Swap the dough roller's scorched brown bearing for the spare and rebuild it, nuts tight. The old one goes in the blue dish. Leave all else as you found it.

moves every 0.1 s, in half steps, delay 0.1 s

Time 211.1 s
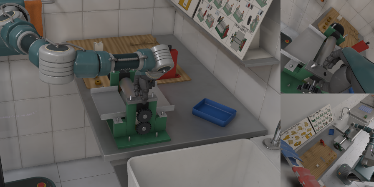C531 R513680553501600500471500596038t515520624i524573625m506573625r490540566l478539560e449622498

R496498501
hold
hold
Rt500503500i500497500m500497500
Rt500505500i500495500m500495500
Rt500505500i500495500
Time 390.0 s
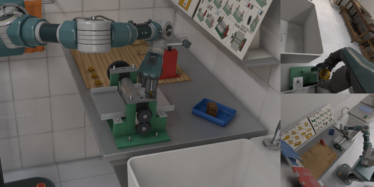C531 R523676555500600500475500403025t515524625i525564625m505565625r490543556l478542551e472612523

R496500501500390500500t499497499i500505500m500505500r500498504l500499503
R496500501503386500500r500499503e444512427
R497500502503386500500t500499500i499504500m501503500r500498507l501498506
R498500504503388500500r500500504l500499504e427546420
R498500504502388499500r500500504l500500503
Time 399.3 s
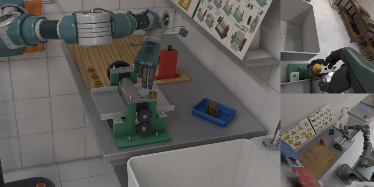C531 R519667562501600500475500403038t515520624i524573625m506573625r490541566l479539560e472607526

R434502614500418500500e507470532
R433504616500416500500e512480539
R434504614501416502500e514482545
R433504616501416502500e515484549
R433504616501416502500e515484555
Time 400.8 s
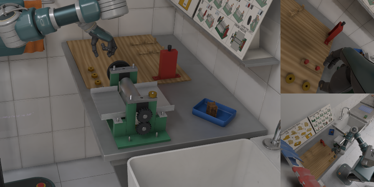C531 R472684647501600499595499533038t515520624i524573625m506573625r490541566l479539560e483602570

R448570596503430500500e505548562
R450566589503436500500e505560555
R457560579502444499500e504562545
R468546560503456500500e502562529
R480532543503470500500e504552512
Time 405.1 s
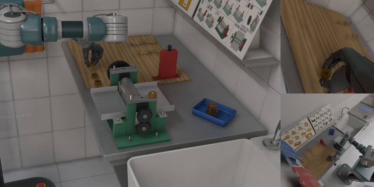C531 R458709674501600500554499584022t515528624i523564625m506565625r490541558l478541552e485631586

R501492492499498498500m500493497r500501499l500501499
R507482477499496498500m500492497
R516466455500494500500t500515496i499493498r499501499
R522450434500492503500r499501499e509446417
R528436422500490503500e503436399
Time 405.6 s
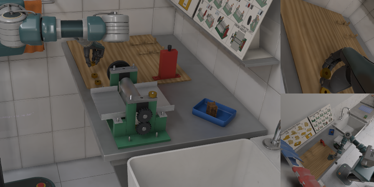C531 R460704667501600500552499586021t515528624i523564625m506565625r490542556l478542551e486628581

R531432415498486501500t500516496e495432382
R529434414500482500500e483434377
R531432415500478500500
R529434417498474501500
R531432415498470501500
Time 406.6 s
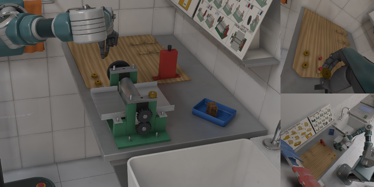C531 R476672623501600501509499600021t515528624i523564625m506565625r490543556l478542551e469603522

R524478433500460500500
R522484434500460500500e471532456
R522486434498460501500
R522490437497460500500
R520496441497460500500
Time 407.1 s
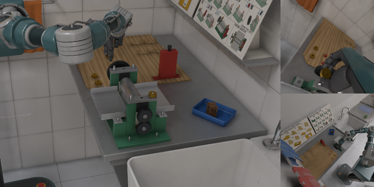C531 R483667606500600501475499597021t515528624i523564625m506565625r490543556l478542551e460612509

R520498444498460501500
R519498447498460501500
R519500447500460500500
R518500448499460498500e501500502
R518500448497460500500
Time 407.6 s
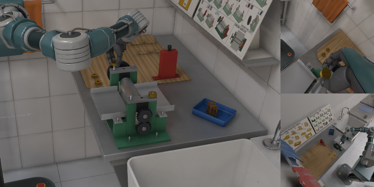C531 R488666591500600501443499582021t515528624i523564625m506565625r490543556l478542551e459616506

R518498451497460500500
R516500452498460501500
R516498455500460500500
R514498456500462500500
R514498456499462498500
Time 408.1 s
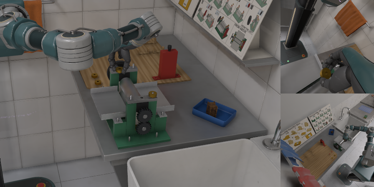C531 R493666578500600501418499557021t515528624i523564625m506565625r490543556l478542551e460616508

R514500456497460500500e507492509
R514500456497460500500
R515498458499460498500
R514498459500462500500
R514498459500462500500
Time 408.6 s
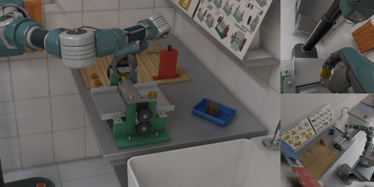C531 R497666567500600501403500526021t515528624i523564625m506565625r490543556l478542551e462616510

R512498460499460498500
R512498463499460498500
R512498463497460500500e505482509
R513500462498462501500e501462512
R512498460500462500500e499454511
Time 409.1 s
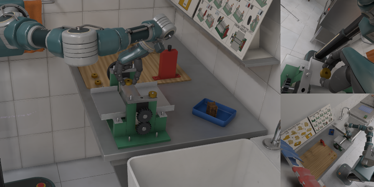C531 R501666556500600501400500491021t515528624i523564625m506565625r490543556l478542551e464615512

R510502464499466498500e496466508
R506510475499472498500e499484506
R502516486500482500500
R501510494
hold
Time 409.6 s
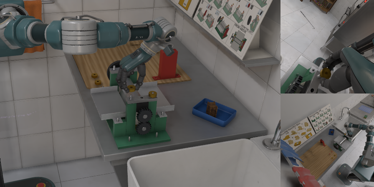C531 R503669549500600501405500467021t515528624i523564625m506565625r490543556l478542551e463608513

hold
hold
R497510502497500500500
R497520502
R497524502499502498500
R497516502
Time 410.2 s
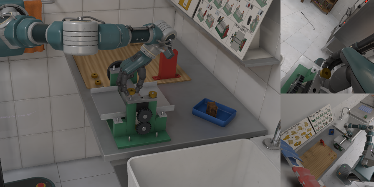C531 R504672549500600500405500467021t515528624i523564625m506565625r490543556l478542551e464609514

R496508501
hold
hold
hold
R498506501
R497512502t501523492i499489496m500488496
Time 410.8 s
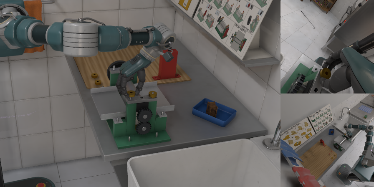C531 R504673549500600500405500468021t515528624i523564625m506565625r490543556l478542551e464610513

R497514502t501526491i499488496m500487495
R497508502500504500500t501528490i498486496m500485495
R497502500500526500500t502527490i498487496m499484494
R496502501500554500500e491504489
R496502501500584500500
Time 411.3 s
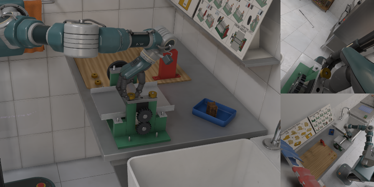C531 R504676549500600500403500475020t513528624i524562625m506565626r490543556l478542551e464611513

R497502502499606498500e467532457
R496502501499616498500
R496500501500618500500t505527490
R497500502500618500500
R497500502500620500500
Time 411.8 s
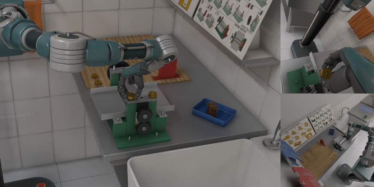C531 R503676549500600499419501558019t512529624i525562625m505564626r490543556l478542551e455618502

R496500501500620500500
R496500501502618499500
R497500502499618498500
R497500502499618498500
R497502502500612500500
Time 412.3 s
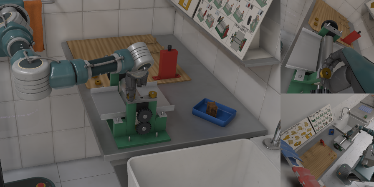C531 R503676549499600499509501600019t513529624i525562625m505564626r490543556l478542551e432631489

R497500502502606499500t506527490i497487495e439536487
R497500502499602498500
R497500502499600498500
R497500502500600500500e496498498
R497500502500600500500
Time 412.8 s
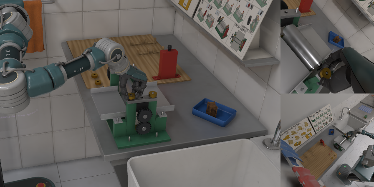C531 R503676549499600500586501551019t514529624i524563625m505564626r490543556l478542551e419638486

R497500502498602501500
R497500502498606501500
R498500501498610501500
R498500501496614501500
R498500501497618502500e612438560
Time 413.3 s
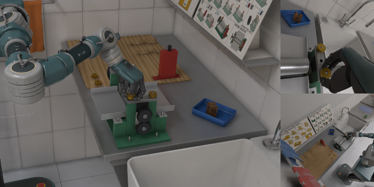C531 R504676549500600502593501463019t514529624i524563625m505564626r490543556l478542551e433630489

R498500501497620502500
R497498500497620502500
R497500500497618502500e573468562
R497500500498612501500e557466557
R497498500497576500500
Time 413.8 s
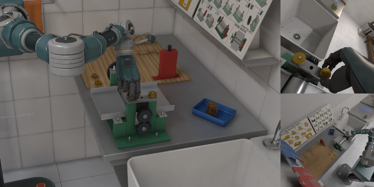C531 R504676550500600501516501401019t515529624i524563625m505564625r490543556l478542551e457618505

R497498500498534501500
R497498500498508501500
hold
Rt503522492i497489496m501488495
R496498501500498500500t501509498i499496499m501495498
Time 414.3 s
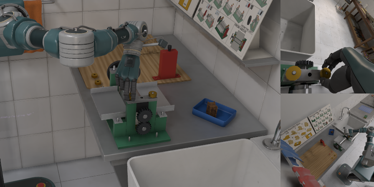C531 R504676550500600500482500402019t515529624i524563625m505564626r490543556l478542551e462615509

R494498499500492500500t500499500i500501500m500501500
R496498501500482500500
R496500501500470500500t500499500i500502500m499502500
R496500501502440499500t499499500i500502500m500502500e471504472
R496500501502410499500t499496500i500505500m500505500r500500501l500500501
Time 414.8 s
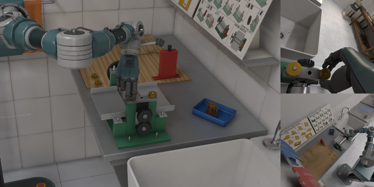C531 R504676549500600500498500400025t515525625i524565625m505566626r490543556l478542551e460615508

R496498501502392499500i500505500r500500503l501498503
R497498500500388500500m501504499r500499504l501497504
R498498501500388500500t501500500r500498507l500499504
R498498504500388497500i499501500m501501500r500499504l500499502
R498498504502386496500r500501503l500500502
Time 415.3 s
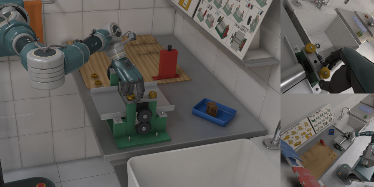C531 R504676549499600500580501440033t515522625i524570625m506571625r490541562l478540555e443624494

R498498504503388498500r500500502e396568464
R498498501502392499500r500499503l501500502
R500498503500398497500e438526485
R500498500503402498500l501500502
R498498501503404498500
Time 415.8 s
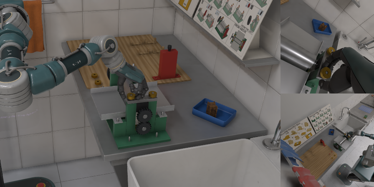C531 R503676549499600499595501530033t515522625i523570625m506571625r490540566l479539558e421637486

R498496501503402498500
R500496503502400499500l500500501
R500498503501398502500
R500500503501394502500
R498498501502390499500
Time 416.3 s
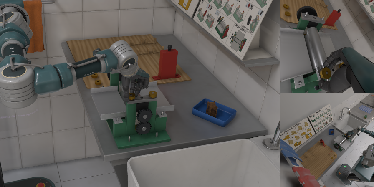C531 R503676549499600499537501593033t515522625i523570625m506571625r490540566l479539559e425634487

R498498501502388499500
R497498502500388500500e591456546
R497498502500388500500
R496498501500388500500e584458556
R496500501498388501500
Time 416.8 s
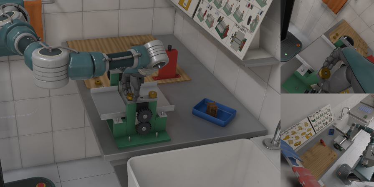C531 R504676550501600500443500582033t515522625i523570625m506571625r490540566l479539560e446624496

R497498500498388501500
R496500501498386501500e559474556
R497498500499386498500
R497498500499388498500e532476538
R496498498497398500500
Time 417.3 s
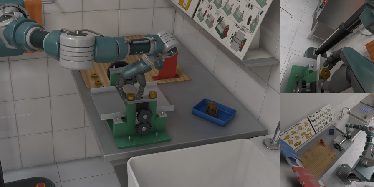C531 R503676550501600501400501497033t515522625i523570625m506571625r490540566l479539560e462617509

R497498500497436500500
hold
hold
hold
R497498502500500500500t500504500i500498500m500496500
